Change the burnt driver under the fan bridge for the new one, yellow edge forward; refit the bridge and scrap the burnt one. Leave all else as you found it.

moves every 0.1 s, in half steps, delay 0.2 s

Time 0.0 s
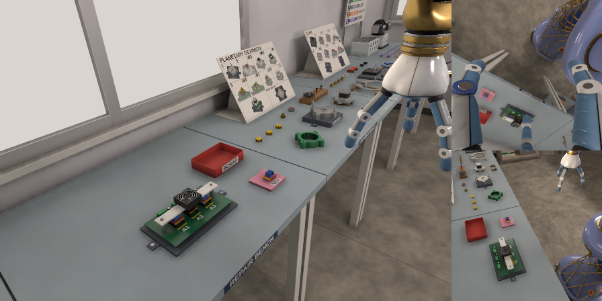C529 R574567362500600500438500421142t500418647i571541647m429541647e585487283

hold
B503497499
B510488497
B518476494
B526465491
B532458490
B536454489
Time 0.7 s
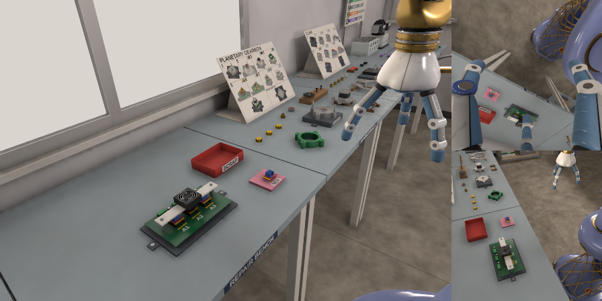C529 R576567373500600500437500422142t500418647i571541647m429541647e585487295

B537453488
B534456489
B529462490
B522472493
B513484496
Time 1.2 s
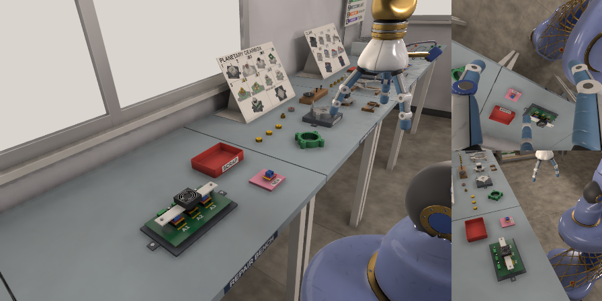C529 R580567405500600500434499425142t500418647i571541647m429541647e586487324

hold
hold
hold
hold
hold
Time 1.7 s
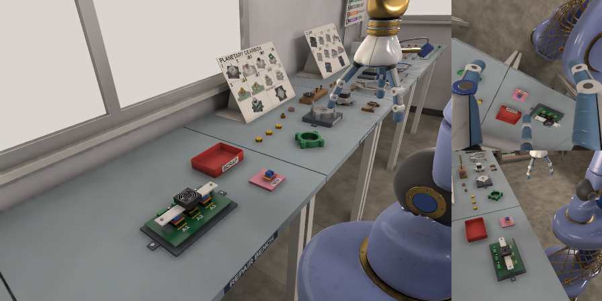C529 R581567408500600500433500425142t500418647i571541647m429541647e587487329

hold
R479506497500510500500t500505500i496498500m504498500
R453514494500520500500t500510500i491495500m509495500
R430520493500528500500t500511500i490494500m510494500
R417524493500532500500t500509500i491495500m509495500
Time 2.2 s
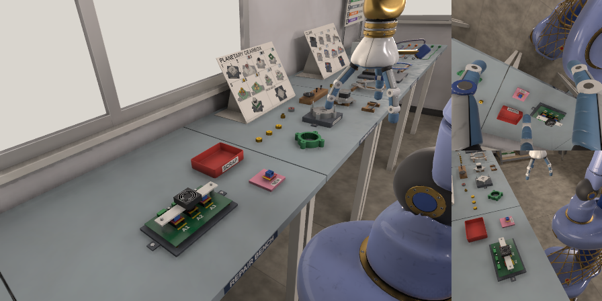C529 R576569407500600500428500430136t500424647i566538647m434538647e586487329

R409526491500536500500t500507500i491495500m509495500
R407526490501538503500t500505500i491495500m509495500
R410526489501538503500t500505500i491495500m509495500
R410526489499538502500t500506500i491495500m509495500
R409528491499536502500t500508500i491495500m509495500
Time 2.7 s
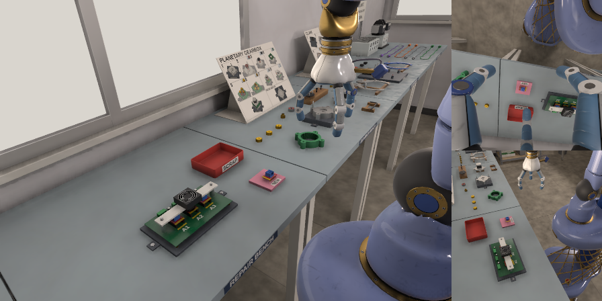C529 R553575405500600500410500457106t500436647i551530647m449530647e581486333

R406528491501536503500t500508500i492495500m508495500
R409526491502538501500t500508500i496498500m504498500
R409526491501538503500t500508500i497498500m503498500
R409526491501538503500t500498499i497498499m503498499
R408526492501538503500t500499499i496497499m504497499
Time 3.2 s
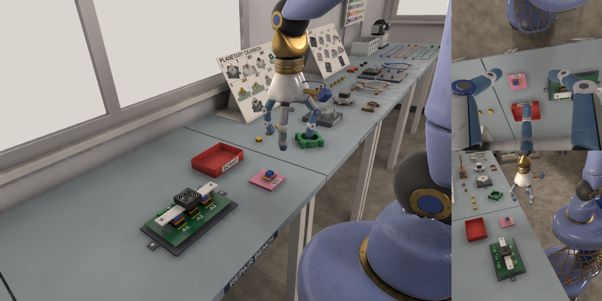C529 R529583402501600500400501490083t500448647i542524647m458524647e570486341

R407526490501536503500t500504500i500500499m500500499
R407528490501536503500t500504500i498499500m502499500
R409526491499538502500t500502500i502501500m498501500
R406526491499538502500t500502500
R406526491501538503500
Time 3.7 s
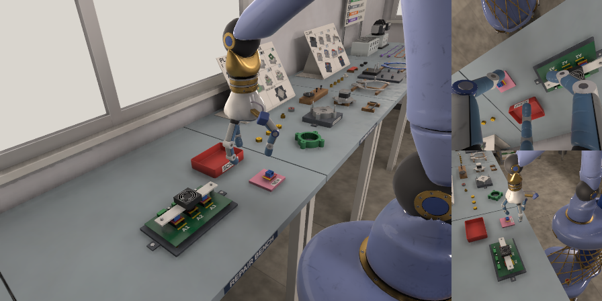C529 R502591399501600499404501528078t500451646i540523646m460523646e556489349

R409528491501538503500
R411528492501536503500
R413530493502536501500
R424532492502532501500
R437534495501528503500
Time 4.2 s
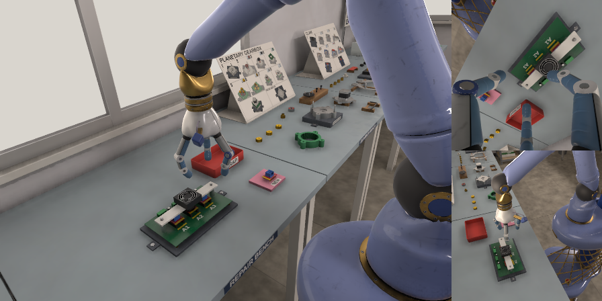C529 R479598396501600500419501559078t500452647i541523646m459523646e538496354

R458532497501516503500
R477526501
R488516500
hold
R500502500
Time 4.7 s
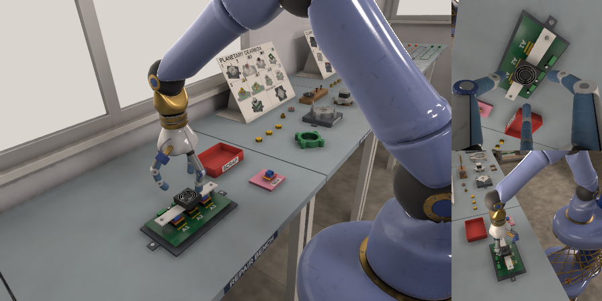C529 R471605395501600500425500566078t500452647i541523646m459523646e529502356

hold
hold
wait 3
R499498502
hold
hold
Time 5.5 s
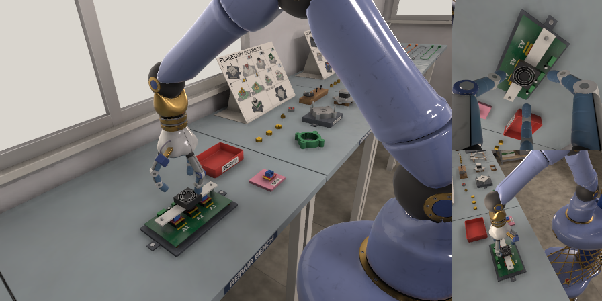C529 R471605396500600500425500566078t500452647i541523646m459523646e529502356

hold
R499518497
R498534495
R498542495
R499540497
R500530500
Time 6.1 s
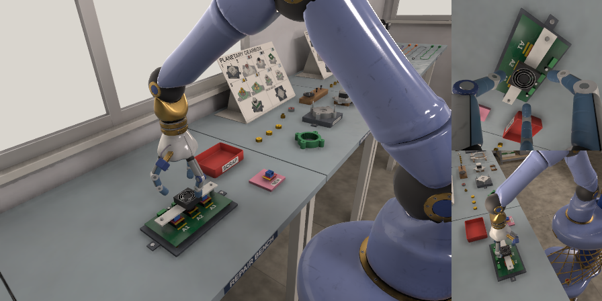C529 R470610395500600500425500566078t500452647i541523646m459523646e527504356

R500518500
R500510500
hold
hold
hold
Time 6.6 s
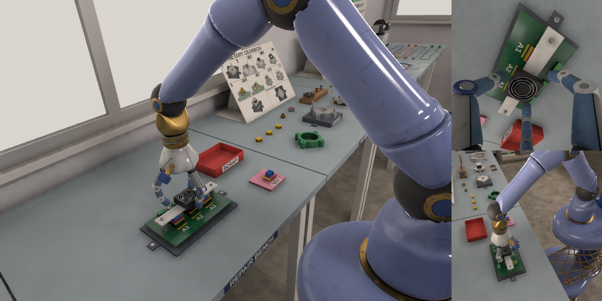C529 R470616395500600500425500566078t500452647i541523646m459523646e525506358

Rt500505500i496498501m504498501
hold
Rt500505500i496498500m504498500
Rt500505500i495498500m505497500
Rt500505500i495498500
Rt500505500i496497500m504498500
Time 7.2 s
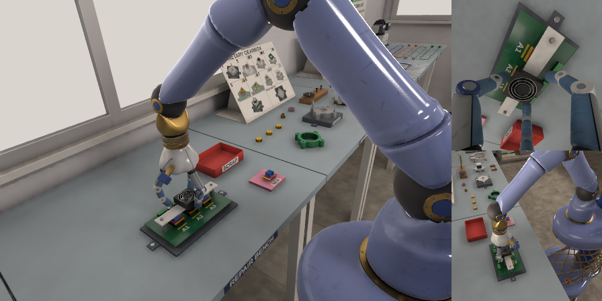C529 R470616395500600500425500566069t500458647i537521647m463521647e525506357

Rt500505500i496497500m505497500
R500500500t500500499i496497500
Rt500499500i495498500m500500499
Rt500502499i499500499m502499499
Rt500513497i487493496m514492496
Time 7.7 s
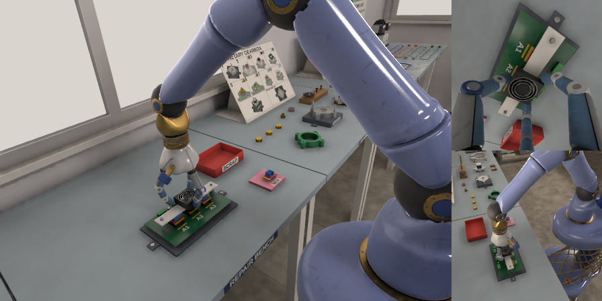C529 R470616395500600500425500566059t500461647i531517647m467519646e525506357

R500498500t500523493i476486489m527485489
R500492500t500528489i468482483m534481483
R500484500t500527490i469483484
R502470497
R508458493i469486485m532486485
R527470476i469485484m533485484
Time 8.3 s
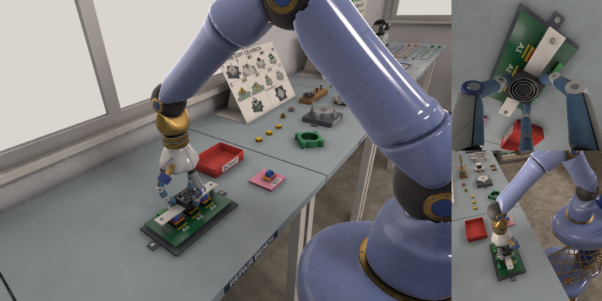C529 R470613394500600500425500566051t500466646i529514646m469515646e526504357

R555494450
R573516435
R577526431
R572538437
R562550445498500499500t500523491i468486484m533485484
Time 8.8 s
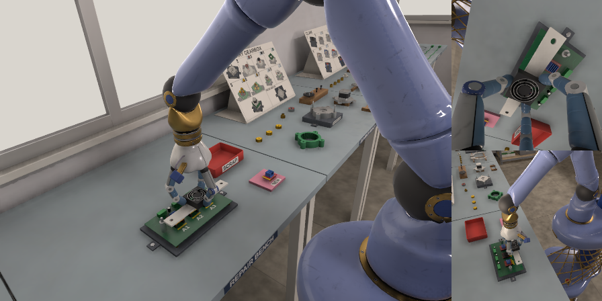C529 R482612384500600501425499566051t500467646i529515646m470516646e537496350

R541556463
R520556481
R506546494
R502532501
R499518502
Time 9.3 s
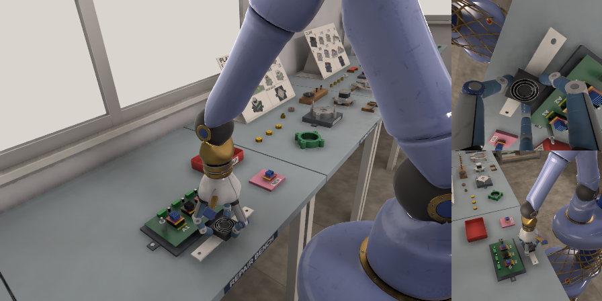C529 R494625374500600500425500566051t500467645i529515646m470516646e535497350

R500508500
hold
Ri467487484m534486484
hold
hold
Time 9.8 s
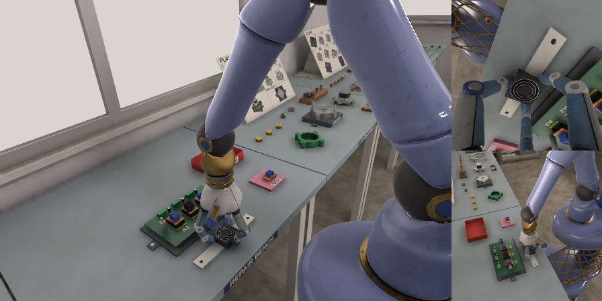C529 R494628374500600500425500566051t500467645i529516646m469516646e533498350

Rt500512497i482493494m518492494
R498500499t500499500i500499500m500499500
Ri501500500m499500500
Rt500499500i501500500
R500498500t500499500i501501500m500501500
R499494502t500497500i501501500m499501500
R500488500t500491500i508506500m493505500
R500480500t500490500i510508500m491507500
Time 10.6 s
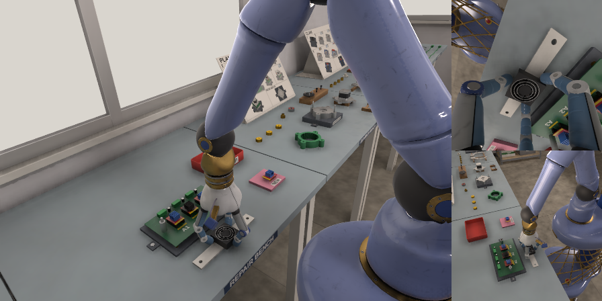C529 R494628374500600500425500566057t500464646i532516646m467517646e534498350

R502474501i508506500m494505500
R502472501t500496500
R500478500t500498501
R500488500
hold
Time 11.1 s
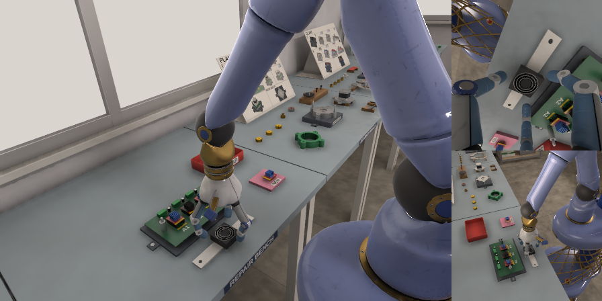C529 R494622374500600500425500566078t500453646i541523646m460523646e538495348

hold
R500500500
hold
R500496500t500503500i498499501m503499501
R499480502t500508500i493496501m507496501
R491464509t500512500i490494500m510494500
R468464528t500512500i489494500m511494500
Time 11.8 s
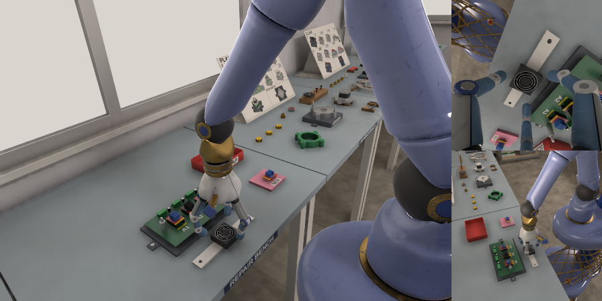C529 R494620374500600500425500566072t500456647i539522647m462522647e539495348

R445472550t500512500i489494500m511494500
R432482561t500512500i489494500m511494500e457526520
R431488562t500503499i497498499m503498499
R433496559t500503499i496498499m504498499
R440508554t500503500i496498500m503499500
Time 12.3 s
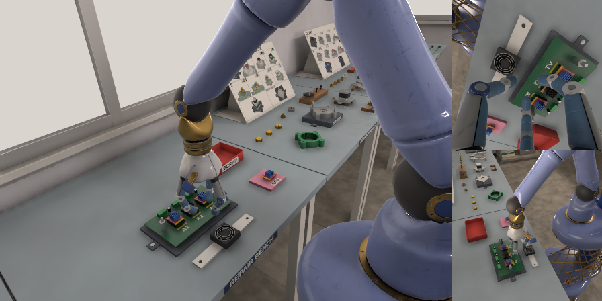C529 R480613386500600499425501566037t500474647i524514647m477513647e533499352

R463526534t500503500i497498500m503498500
R482538515i498499499m502499499
R494534503i499500500m501499500
R497524501t500502500i498499500m502499500
R500514500t500500501i500500501m500500501
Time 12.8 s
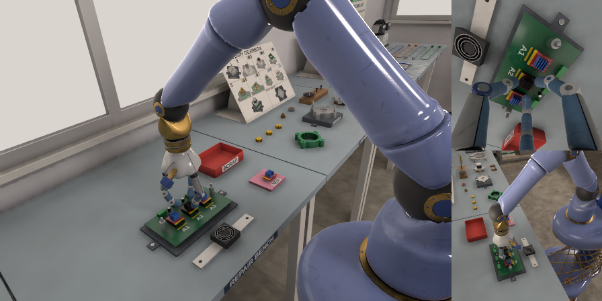C529 R471619394500600500425501566031t500476646i521512646m480512646e524507357

R502506501t500502499i498499499m502499499
Rt500499500i501500500m499501500
hold
Ri501500501m498501501
Rm498501501
Rm497501501
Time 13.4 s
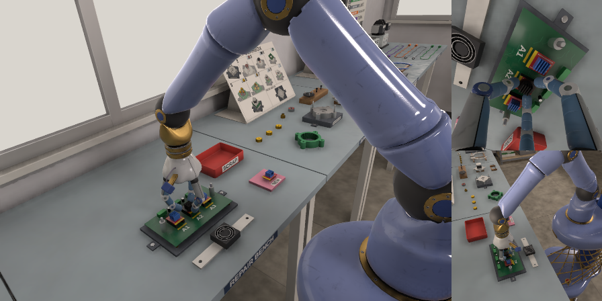C529 R471621394500600500425500566030t500476646i521512647m481511646e523507358

R500498500
R500496500m497501501
Rm499500501
Rm501500500
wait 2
Rt500504500i495498500m505497500
hold
Rt500505500i495497500m505497500
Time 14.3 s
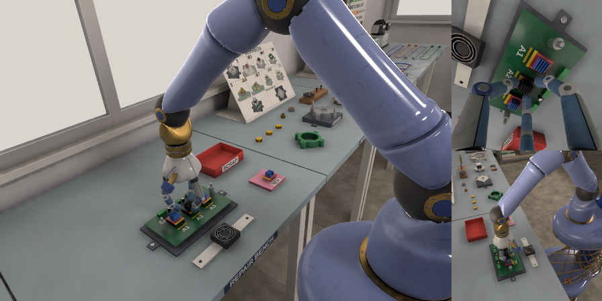C529 R471621394500600500425500566030t500477646i520511647m480512647e523507358

Rt500504500i495497499m505497499
Rt500504500i495497499m501499499
Rt500505500i495497500m500500499
Rt500504498i494496497m508495496
Rt500513493i483490489m521488489
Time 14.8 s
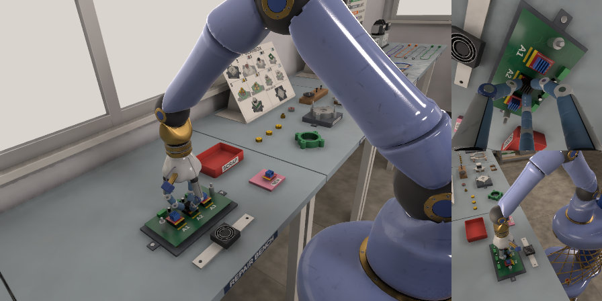C529 R471621394500600500425500566019t500484647i514508647m482510647e523507358

Rt500517490i478488484m526485484
Rt500516491i479489486m524487485
Ri479490486
hold
R500496500
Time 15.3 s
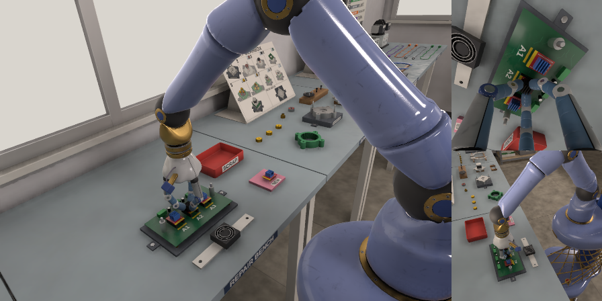C529 R471621394500600500425500566015t500485646i512506646m484508646e523507358

hold
R500492500
R500484500t500517490i476489484m527487483
R500472500t500520488i473488481m529485480
R500460500t500522487i471486478m532484477
R510456508500506500500t500519489i473488481m529485480
R524454527500518500500t500514493i479491486m524488486
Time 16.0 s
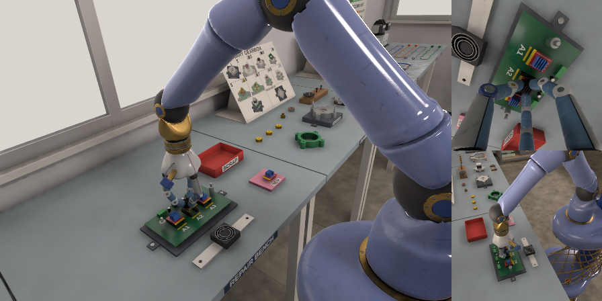C529 R471615394500600500425500566014t500486645i512506646m485508646e525505357

R543460547500528500500
R555482562498536499500i478491486
R560500570498538499500m524488485
R562508573500538500500
R563508572501540498500
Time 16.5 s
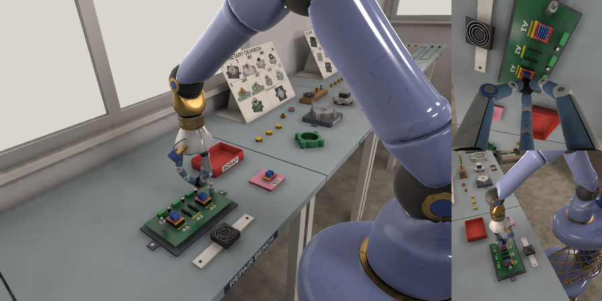C529 R482609407500600499444500583015t500486645i512507646m484508646e531502359

R563508572501540498500
R556522563500538500500
R546546553500538500500
R527562533501534498500
R512564516503528499500t500515492i476491485m526487484
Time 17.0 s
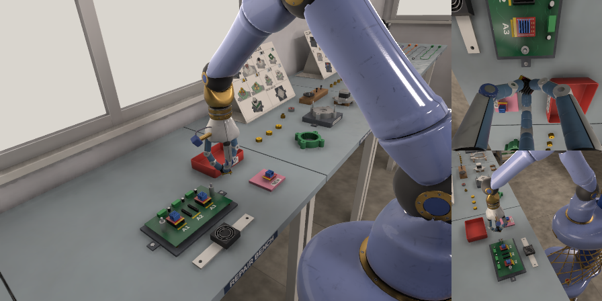C529 R497615424500600499477501597015t500486645i512507646m484508646e532505368

R503552502502520501500t500517490i474489482m529486481
R501536498502512501500t500520488i471488479m531484478
R499522497t500518489i472489480m530485479
Rt500513493i477492486m525488485
R500504500t500514493i476491485m526488484
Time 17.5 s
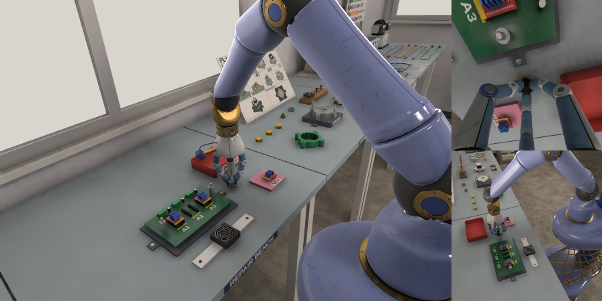C529 R499627426500600500494500600014t500486645i512507646m485508646e528510372

Rt500517491i473490482m529486481
Rt500519489i471488479m531485478
Rt500520488i470487478m532484477
hold
R500504500497500501500t500511495i483493491m518492491
R500502500t500499500i499500500m501500500
R500500500i501500500m499500500
Rt500499500i501501500m499501500
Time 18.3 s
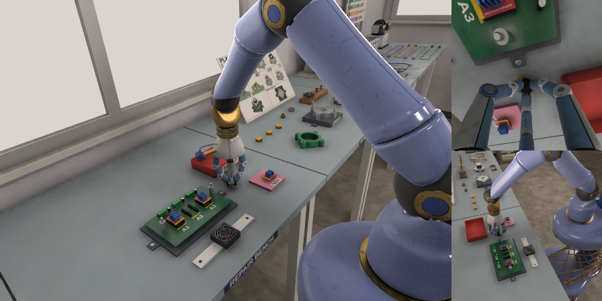C529 R499627426500600500494500600017t500484645i514507646m484509646e528510372

R501500498t500499500i501501500m499501500
Rt500498500i501502500m498501500
R500488500500500500500t500493500i506505500m495503500
R500470500500502500500t500494501i507505500m495504500
R500454500500510500500t500495501i505503500m497502500
R504446500500524500500m500501500
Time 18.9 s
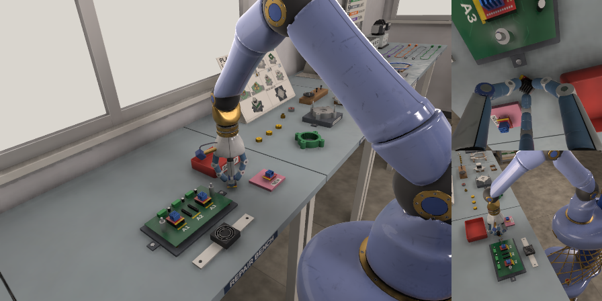C529 R499624426500600500494500600029t500478646i519511646m479512646e529509371

R514450503500532500500
R528458504500536500500
R540470506498536499500
R548484508498536499500
R551494510500536500500
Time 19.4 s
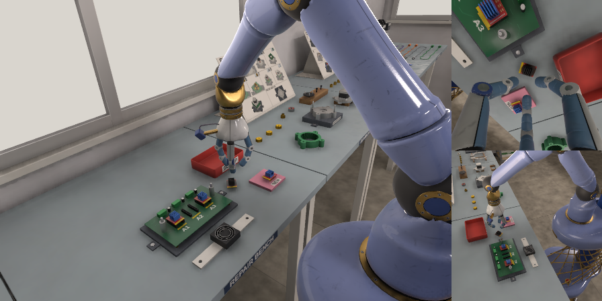C529 R504612426499600500522500598033t500476647i521512646m479513646e534504366

R556500510501536498500
R556500510501536498500
R554498510498536499500
R555498508498536499500
R552500509500536500500e504496500
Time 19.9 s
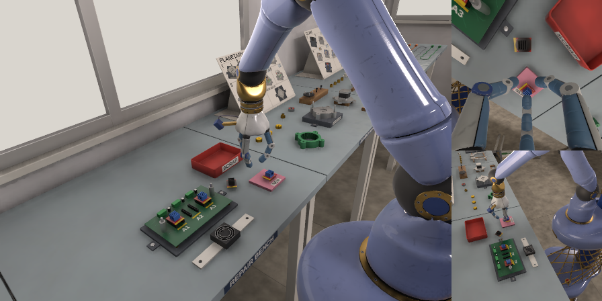C529 R518612429499600500553500585033t500476647i521512646m479513646e538501366

R544504508501530498500
R531506506501522498500
R517506503500514500500
R506504501
R502504501500502500500
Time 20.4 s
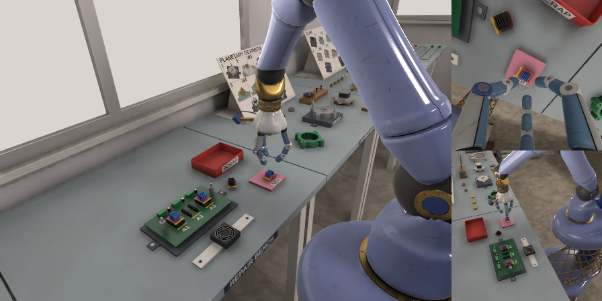C529 R528612431500600500571500570033t500476647i521512646m479513646e539501367

R500502500
hold
hold
R497518496500498500500
R496536495500496500500
R496544495500496500500
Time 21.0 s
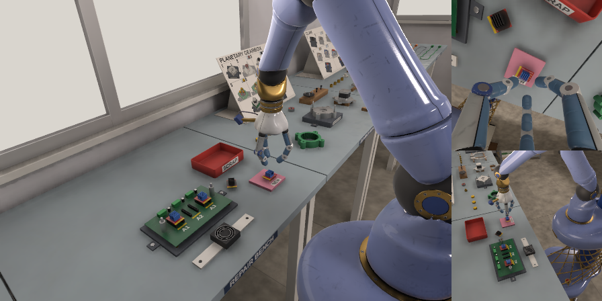C529 R528614431499600500572500570033t500476647i521512646m479513646e538501367

R497540498500496500500
R498530499
R501520498
R501510498
R500504500
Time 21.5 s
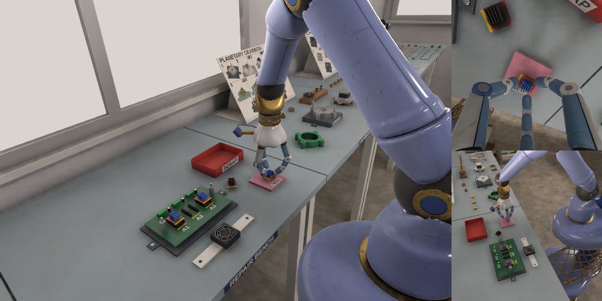C529 R527623430500600500570500571033t500476647i521512646m479513646e535505371

hold
hold
hold
Rt500505500i496498500m503498500
hold
Rt500505500i496498500m504498500
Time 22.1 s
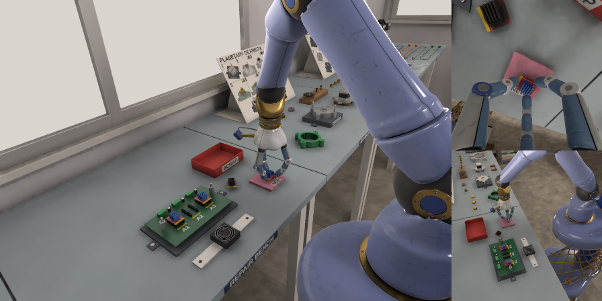C529 R528624430500600500570500571031t500477647i520512646m479512646e535505372

Rt500505500i496498500m504498500
Rt500505500i496498500m504498500
Rt500505500i496497500m504497500
Rt500501500i500499500m501499500
Rt500509495i488493493m512493493
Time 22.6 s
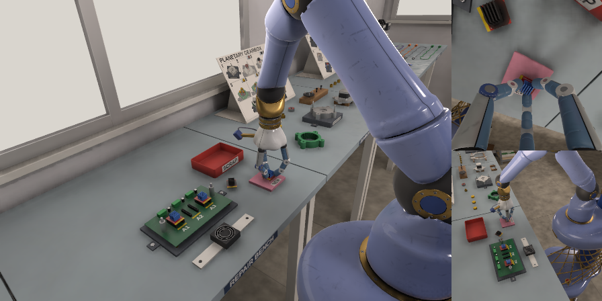C529 R528624430500600500570500571019t500484647i516509647m484510647e535505371

R500502500t500519489i477487484m523486484
Rt500524485i470484478m529483478
Rt500519488m529486479
Ri472487480
R500498500
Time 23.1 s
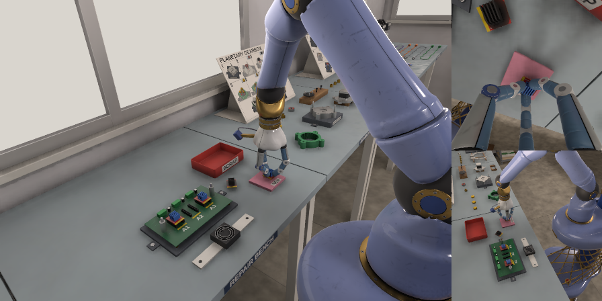C529 R528624430500600500570500571011t500490644i513506645m486506645e535505372

Rm529487480
R500488500500496500500i471488480
R500470500500490500500
R497454498500480500500
R492444493500470500500t500517489m530488479
R478450486500464500500
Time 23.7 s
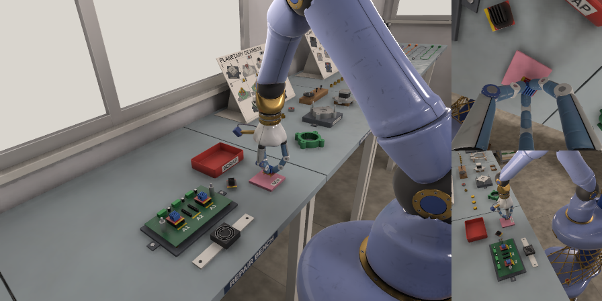C529 R527619430500600500564500577011t500490644i513506645m486506645e537503369

R463464475500460500500
R449480469501460498500i470489480
R444490464498460499500
R444496464498460499500
R444498464500462500500
